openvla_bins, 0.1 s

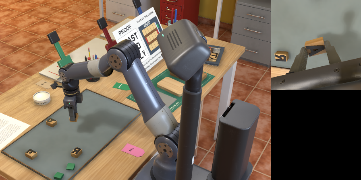R -277 111 1731, -1 82 57, 10 -57 82, 41. Base. Camera 1189, 0 -82 -57

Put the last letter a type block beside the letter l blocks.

146 124 137 128 117 121 81 128 128 128
